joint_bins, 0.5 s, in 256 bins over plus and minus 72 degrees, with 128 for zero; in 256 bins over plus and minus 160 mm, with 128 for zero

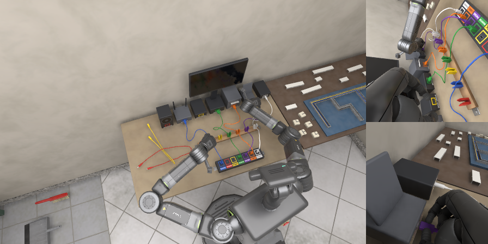R joints 56 39 -47 71 11 -94 126, 617 -458 22, 43 -11 -90, -20 -98 3, 2, tips 17 34 106, 18 58 108, 6 45 63, -10 43 56, -22 42 51. L joints 95 42 -77 123 74 -60 -14, 446 37 222, 53 2 -85, -3 100 0, 12, tips 15 -28 124, 15 -66 125, 6 -44 74, -10 -40 66, -21 -39 59. Torso joints 250. Base. Camera 17 371 1461, 43 -21 -88, -50 -87 -4

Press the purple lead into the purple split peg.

128 128 128 128 128 128 128 0 128 128 128 128 128 128 128 128 128 128 128 128 128 128 128 128 128 128 128 128 128 128 31 128 128 128 128 128 128 128 128 128 128 128 128 128 128 128 128 128 128 128
